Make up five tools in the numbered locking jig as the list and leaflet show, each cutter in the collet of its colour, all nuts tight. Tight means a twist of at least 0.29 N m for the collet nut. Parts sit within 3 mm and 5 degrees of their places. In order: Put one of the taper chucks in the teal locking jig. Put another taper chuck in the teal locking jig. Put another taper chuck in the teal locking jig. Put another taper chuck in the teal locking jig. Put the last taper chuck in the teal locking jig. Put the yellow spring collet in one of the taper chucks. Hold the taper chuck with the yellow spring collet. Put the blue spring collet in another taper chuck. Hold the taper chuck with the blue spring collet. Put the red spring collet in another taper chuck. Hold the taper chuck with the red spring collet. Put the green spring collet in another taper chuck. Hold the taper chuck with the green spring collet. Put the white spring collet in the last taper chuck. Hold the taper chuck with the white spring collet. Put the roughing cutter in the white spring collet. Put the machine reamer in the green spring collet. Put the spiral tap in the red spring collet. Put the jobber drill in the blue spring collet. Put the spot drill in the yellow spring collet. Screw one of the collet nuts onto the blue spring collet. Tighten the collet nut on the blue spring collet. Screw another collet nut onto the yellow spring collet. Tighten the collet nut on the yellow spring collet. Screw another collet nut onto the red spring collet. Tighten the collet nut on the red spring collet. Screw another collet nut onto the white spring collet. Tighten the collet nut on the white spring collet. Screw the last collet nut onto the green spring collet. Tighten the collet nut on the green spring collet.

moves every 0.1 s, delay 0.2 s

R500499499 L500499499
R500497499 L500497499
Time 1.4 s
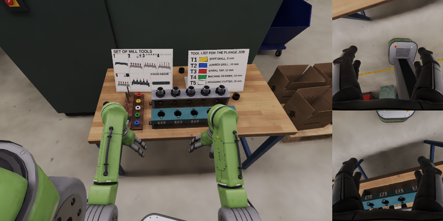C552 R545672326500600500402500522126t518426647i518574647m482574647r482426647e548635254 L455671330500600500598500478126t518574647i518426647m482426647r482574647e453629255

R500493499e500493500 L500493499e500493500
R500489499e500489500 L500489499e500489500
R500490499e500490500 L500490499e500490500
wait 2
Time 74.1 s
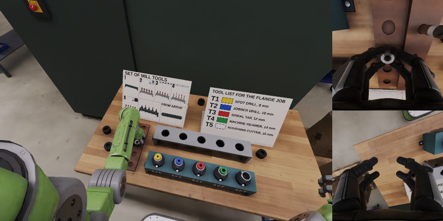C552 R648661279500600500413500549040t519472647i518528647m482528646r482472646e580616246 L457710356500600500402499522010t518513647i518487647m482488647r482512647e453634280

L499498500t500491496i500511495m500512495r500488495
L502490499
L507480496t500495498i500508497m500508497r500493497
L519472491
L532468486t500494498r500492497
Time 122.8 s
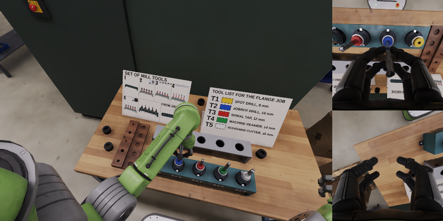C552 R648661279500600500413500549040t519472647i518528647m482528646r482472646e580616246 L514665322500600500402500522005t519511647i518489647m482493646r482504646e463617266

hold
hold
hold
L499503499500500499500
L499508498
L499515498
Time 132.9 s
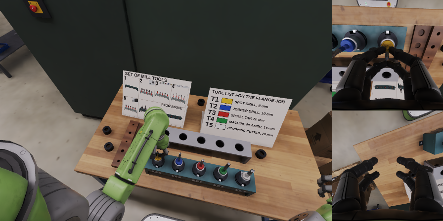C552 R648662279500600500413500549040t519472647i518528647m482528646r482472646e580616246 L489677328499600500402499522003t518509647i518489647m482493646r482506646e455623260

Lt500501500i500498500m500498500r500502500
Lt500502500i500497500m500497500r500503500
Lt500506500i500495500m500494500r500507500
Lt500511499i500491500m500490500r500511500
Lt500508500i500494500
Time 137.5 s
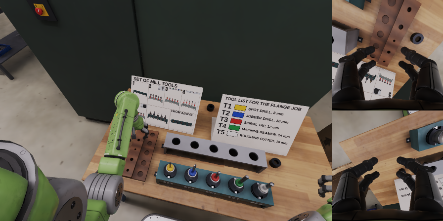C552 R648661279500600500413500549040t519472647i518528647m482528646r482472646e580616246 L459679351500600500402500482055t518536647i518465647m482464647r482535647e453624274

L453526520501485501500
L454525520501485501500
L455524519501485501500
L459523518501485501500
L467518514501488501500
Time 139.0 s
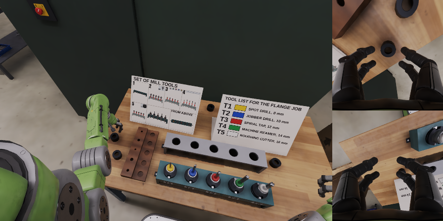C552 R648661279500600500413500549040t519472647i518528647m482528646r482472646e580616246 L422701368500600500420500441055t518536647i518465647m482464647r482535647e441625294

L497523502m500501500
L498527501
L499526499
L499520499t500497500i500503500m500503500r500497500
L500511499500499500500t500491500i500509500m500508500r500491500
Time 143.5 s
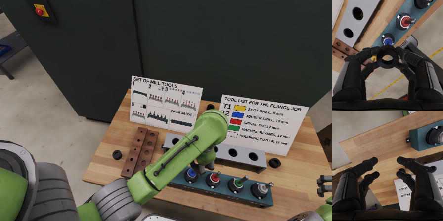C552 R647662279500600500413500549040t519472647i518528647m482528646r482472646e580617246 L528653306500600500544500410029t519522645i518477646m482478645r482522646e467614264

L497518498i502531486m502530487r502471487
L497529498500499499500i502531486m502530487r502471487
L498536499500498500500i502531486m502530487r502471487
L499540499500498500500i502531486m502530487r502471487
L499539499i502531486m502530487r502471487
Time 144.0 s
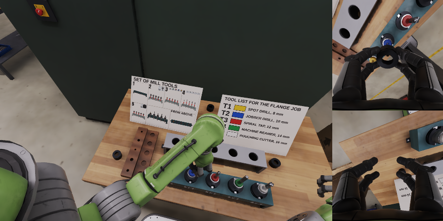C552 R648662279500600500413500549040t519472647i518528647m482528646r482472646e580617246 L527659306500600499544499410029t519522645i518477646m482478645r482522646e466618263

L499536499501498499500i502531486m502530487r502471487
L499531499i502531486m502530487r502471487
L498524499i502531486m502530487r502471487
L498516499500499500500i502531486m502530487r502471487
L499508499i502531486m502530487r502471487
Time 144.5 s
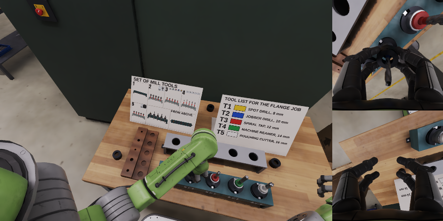C552 R648662279500600500413500549040t519472647i518528647m482528646r482472646e580617246 L527679306500600499547499412029t519522645i518477646m482478645r482522646e465627262

Li502531486m502530487r502471487
Li502530486m502529487r502471487
Li502530486m502529487r502471487
R499498500 L499499500i502530486m502530487r502471487
R499498500 Li502530486m502529487r502471487
Li502530486m502529487r502471487
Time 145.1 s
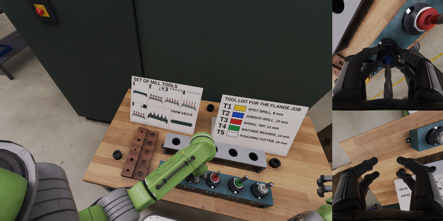C552 R648662279500600500413500549040t519472647i518528647m482528646r482472646e580617247 L527683306500600499548499412029t519522645i518478645m482478645r482522645e465629262

Li502530486m502529487r502470487
L499499499i502530486m502529487r502471487
Li503530486m503529487r503471487
Li503530486m503529486r503471486
Li503530486m503529486r503471486
Li503530486m503529487r503471487
L499499499500514499500t498481493i503529487m503528488r503472488
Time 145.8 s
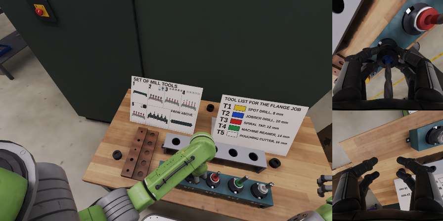C552 R648662279500600500413500549040t519472647i518528647m482528646r482472646e580617246 L527683305500600499548499412029t519522645i518478645m482478645r482522646e464628262

L499500500500537499500i503528488m503527488r503473488
L499501500500553500500t498482494i503527489m503526489r503474489
L499501499501559500500i503526489m503525489r503474489
L499501499501559500500t498483493i503526489m503525489r503475489
L499501499500559500500t498483494i503525490m503524490r503475490
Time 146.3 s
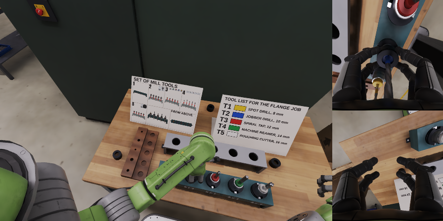C552 R648662279500600500413500549040t519472647i518528647m482528646r482472646e580617247 L527683306500600499497499400029t519523646i518478645m482478645r482522646e465630262

L499501499500559500500i503525490m503524490r503476490
L499501499500559500500i503525490m503524490r503476490
L499501499500560500500i503525490m503524490r503476490
L499501499500560500500i503525490m503524490r503476490
L498500499500559499500i503525490m503524490r503476490
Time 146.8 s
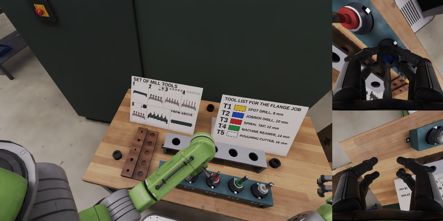C552 R648662279500600500413500549040t519472647i518528647m482528646r482472646e580617246 L527683306500600500412500453029t519523646i518478645m482478645r482522646e465633262

L498500499500559499500i503524490m503524490r503476490
L498501499500559499500i503525490m503524491r503476491
L498500499501559500500t498484494i503525490m503524491r503476491
L498500499501559500500i503525490m503524491r503476491
L498500499500559500500i503525490m503524490r503476491
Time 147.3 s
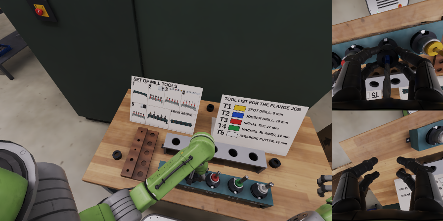C552 R647662279500600500413500549040t519472647i518528647m482528646r482472646e580617246 L527683306501600499415501553029t519523646i518477646m482478645r482522646e465636262

L498500499500559499500i503524490m503524490r503477491
L498500499500559499500i503524490m503524490r503476491
L498500499500560499500i503524490m503524490r503477491
L498500499500559500500i503525490m503524490r503476491
L498500500500559500500i503524490m503524490r503476490
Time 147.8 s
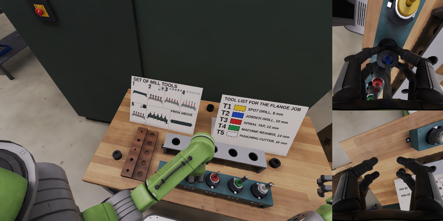C552 R647662279500600500413500549040t519472647i518528647m482528646r482472646e580617246 L527683306501600499503500600029t519523646i518477646m482478645r482522646e465638263

L498500500500559500500i503523491m503523491r503477491
L498500500500559499500t499492498i502512497m502511497r502489497
L498500500500559499500t500501500i500500501m500501500r500500501
L498500500500545499500i500499500m500499500r500501500
L499501500500522500500t500501500i500499500m500499500r500501500
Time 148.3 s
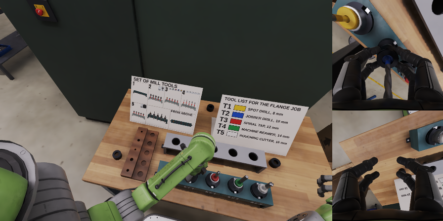C552 R647662279500600500413500549040t519472647i518528647m482528646r482472646e580617247 L527683306500600499588500547030t519523646i518477646m482477646r482522646e466641263

Lt500502500i500498499m500498500r500501499
Lt500503500i500497500m500497500r500502500e502509501
Lt499507500i500493500m500494500r500507500
Lt499506500m500493500r500508500
R499498499 Lt499503500m500495500r500506500
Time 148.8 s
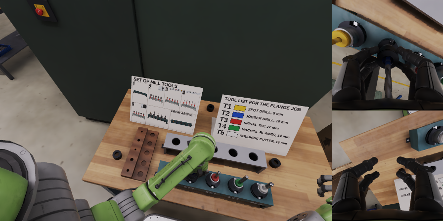C552 R648662279500600500413500549040t519472647i518528647m482528646r482472646e580617247 L527683306500600499598500519038t519527646i518473646m482473646r482526646e466642263

L498499499500486500500r500502500
L498499499500465500500
L499499499500449500500
L499499499500444500500
L499499499500444500500
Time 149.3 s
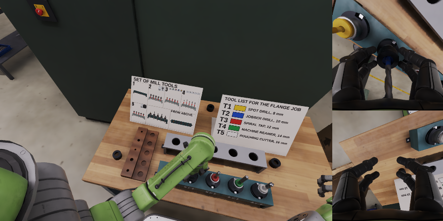C552 R648662279500600500413500549040t519472647i518528647m482528646r482472646e580617246 L527683306500600499588500548047t518532646i518468646m482468646r482532646e466642263

L499499499500443500500
L499499500500443500500
L499499499500444500500
L499499499500443501500
L499499499500443500500e501495500
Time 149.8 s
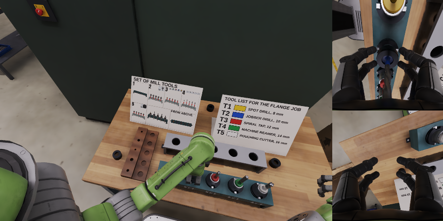C552 R648662279500600500413500549040t519472647i518528647m482528646r482472646e580617246 L527683306501600500506500600047t518532646i518468646m482468646r482532646e465639262

L499499500500444500500
L499499500500444500500
L498499499499444500500
L498499499500443500500
L499499499500443500500e500495500
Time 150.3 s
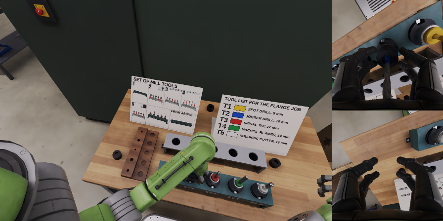C552 R648662279500600500413500549040t519472647i518528647m482528646r482472646e580617246 L527683306500600500419500559047t518532646i518468646m482468646r482532646e465635262

L499499499500443500500
L499499499500444500500
L499499499500444500500
L499499499500443500500
L499499499500443500500
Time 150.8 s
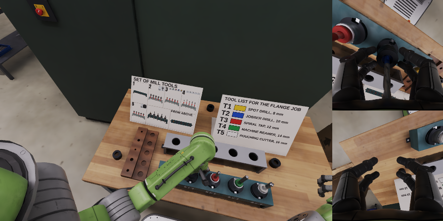C552 R648662279500600500413500549040t519472647i518528647m482528646r482472646e580617246 L527683306500600500407500464047t518532646i518468646m482468646r482532646e465632262

L499499500500443500500e500495500
L499499500500444500500
L499499499500444500500
L499499499500443500500
L498499499500443500500t500495501i500505501m500505501r500494501
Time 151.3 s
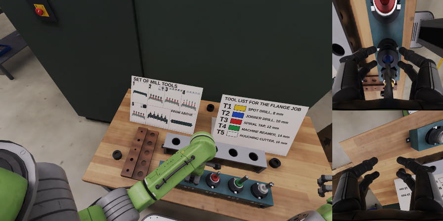C552 R648662279500600500413500549040t519472647i518528647m482528646r482472646e580617246 L527682306500600499481499402047t518532646i518468646m482468646r482532646e464628262

L498499499500444500500t500489501i500511501m500511501r500489501
L499499499500458500500t500498500i500501500m500501500r500499500e500496500
L499499500500479500500t500493498i500511497m500511497r500489497
Lt500487495i500518494m500518494r500481493
Lt500482494i500524491m500525491r500475491
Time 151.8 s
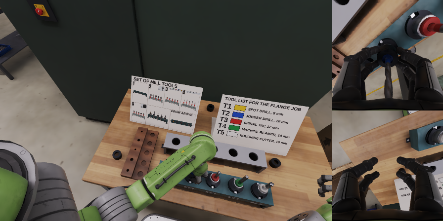C552 R648661279500600500413500549040t519472647i518528647m482528646r482472646e580616247 L527682306500600499563499422037t518527647i518474647m482473647r482526647e464623262

Lt500486495i500518494m500519494r500481493
L499499499501514500500
L499499499501536500500t500484495i500520493m500521493r500479492
L499499499500551500500t500487496i500517494m500518494r500482494
L499499499500556499500t500486495i500519493m500519493r500480493
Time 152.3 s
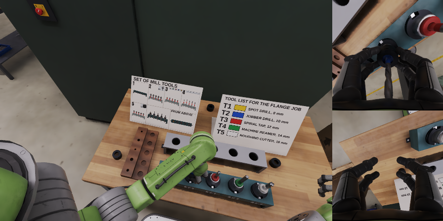C552 R648661279500600500413500549040t519472647i518528647m482528646r482472646e580616247 L527682306500600500554500416031t519524646i518477645m482476646r482523646e464624262

L499499499500557499500t499484495i500522492m500522492r500477492
L499499499500557499500t499482493i500525490m500525490r500475490
L499499499500557500500t499482493i500526489m500527489r500473489
L499499500500557500500
L499499500500557500500
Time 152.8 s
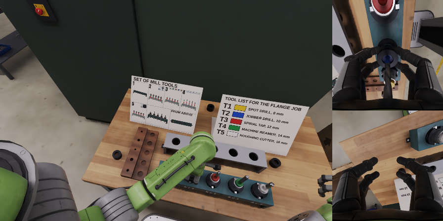C552 R648661279500600500413500549040t519472647i518528647m482528646r482472646e580616246 L527682305501600499469500405029t519523646i518477645m482476646r482523646e464627261

L498499499500557499500
L498499499500557499500
L499499499500557499500
L499499499500556500500
L499499499501557500500
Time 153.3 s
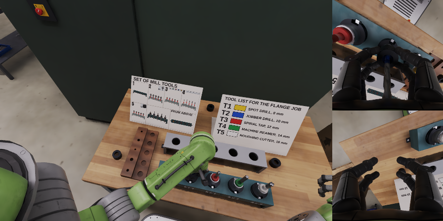C552 R648661279500600500413500549040t519472647i518528647m482528646r482472646e580616246 L527682306500600499401500486029t519523646i518477645m482477646r482522645e464630262

L499499499500557499500
L499499499500557499500
L499499500500557500500
L499499499500556500500
L499499499500556500500
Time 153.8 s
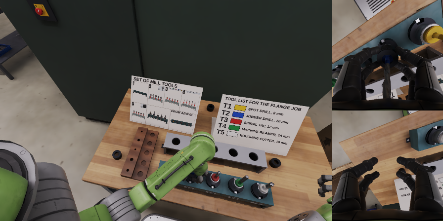C552 R648661279500600500413500549040t519472647i518528647m482528646r482472646e580616246 L527682306501600500435501576029t519523646i518477645m482477646r482522645e465633262

L498499500500557499500
L498499499500557499500
L498499499500557500500
L499499499500557500500
L499499499500557500500t499483494i501525490m501525490r501475490
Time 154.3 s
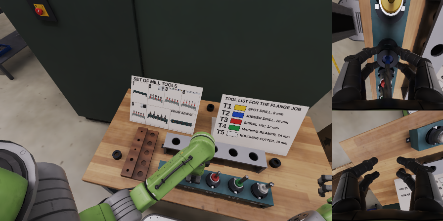C552 R648661279500600500413500549040t519472647i518528647m482528646r482472646e580616246 L527682306501600499528500596029t519523646i518477645m482477646r482522646e465636262

L499499499500556499500t499492497i501513496m501513496r501488496
L499499499500556499500t500501500i500501500m500500501r500500501
L499499500500543499500i500499500m500499500r500501500
L499499500500522500500t500501500i500499500m500499500r500501500
Lt500502500i500499500m500499500r500501500e502509501
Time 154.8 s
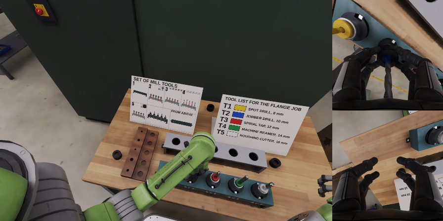C552 R648661279500600500413500549040t519472647i518528647m482528646r482472646e580616246 L527682306501600499596500529032t519524646i518476646m482475646r482524646e466639263

Lt500503500i500498500m500498500r500502500
Lt499506500i500494500m500494500r500506500e501507500
Li500493500m500493500r500507500e501506500
Li500495500m500496500r500505500
Le500504500
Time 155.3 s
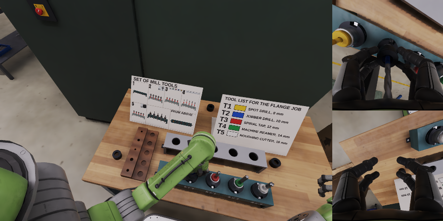C552 R648661279500600500413500549040t519472647i518528647m482528646r482472646e580616246 L527682306500600499598500519042t519529646i518471646m482470646r482528646e466641263

L499500499500486500500t500501500
Re501499500 L499500499500464500500e500501500
L498499499500449500500
L498499499500444500500
L499499499500443500500t500500501
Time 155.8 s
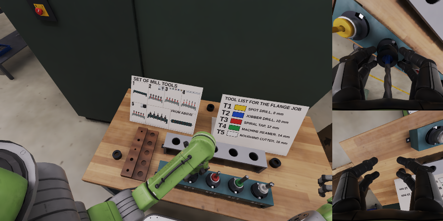C552 R648661279500600500413500549040t519472647i518528647m482528646r482472646e580616246 L527682306501600499587500549048t518532646i518468646m482468646r482532646e466640263

L499500499500443501500
L499500499500443501500
L499500499500443500500
L499499500500443500500i500500501
L499499499500444500500
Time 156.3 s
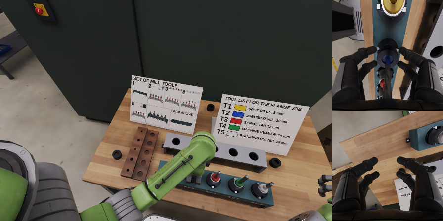C552 R648661279500600500413500549040t519472647i518528647m482528646r482472646e580616246 L527682306500600500506500600048t518532647i518468646m482468646r482532646e466637263

L499499499500444500500
L499500499500444500500
L498500500500443500500
L499499500500443500500
L499499499500443500500
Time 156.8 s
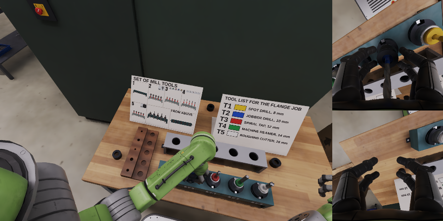C552 R648661279500600500413500549040t519472647i518528647m482528646r482472646e580616246 L527682306500600500419500559048t518532647i518468647m482468646r482532646e465633262

L499499499500443500500
L498500499500444500500
L498500499500444500500
L499499499500444500500
L499499499500443500500
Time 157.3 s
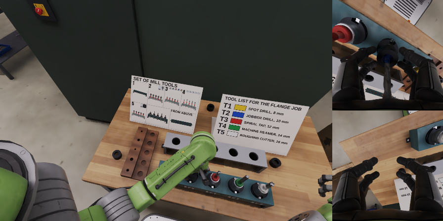C552 R648661279500600500413500549040t519472647i518528647m482528646r482472646e580616246 L527682306500600499407500464048t518532647i518468647m482468646r482532646e464628262

L499499500500444500500
L499500499500443500500
L499500499500443500500
L499500499500443500500t500499500i500501500
L499499499500444500500t500493500i500507500m500506500r500494500
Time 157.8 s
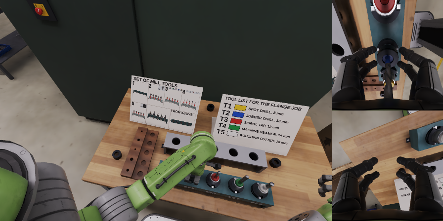C552 R648661279500600500413500549040t519472647i518528647m482528646r482472646e580616246 L527682306500600499481499402048t518532647i518468647m482468646r482532646e464624262

L499499499500444500500t500489500i500511500m500511500r500489500
L498499499501458500500t500496499i500506498m500506499r500494499
L499499500501479500500t500490497i500516495m500516496r500484496
Lt500483494i500524491m500523492r500477492
Lt500485495i500519494m500519494r500481494
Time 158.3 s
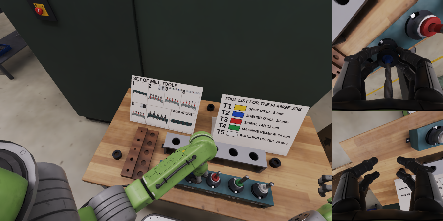C552 R648661279500600500413500549040t519472647i518528647m482528646r482472646e580616246 L527682306500600500563500422034t518525647i518475646m482475646r482525646e464619261

L499500499t500484495i500520493m500520493r500480493
L499500499500514500500t500482493i500524491m500523491r500476491
L499500499500535500500t500481492i500526489m500526489r500474489
L499500500500551500500t499484494i500522492m500521492r500478492
L499499500500557499500t499487496i500519494m500518494r500482494
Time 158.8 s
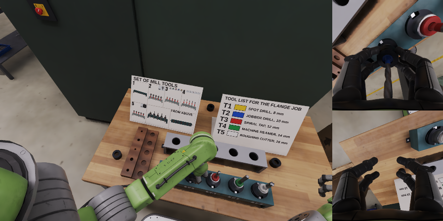C552 R648661279500600500413500549040t519472647i518528647m482528646r482472646e580616247 L527682306500600500554500416030t519523646i518477646m482477646r482523646e464619261

L499499499500557499500t499485494i500522492m500521492r500479492
L499500499500557500500t500482493i500525490m500524490r500475490
Re500499500 L499500499500557500500t500481493i500527490m500526490r500474490e501510501
L499499499500557500500
L499499499500556499500
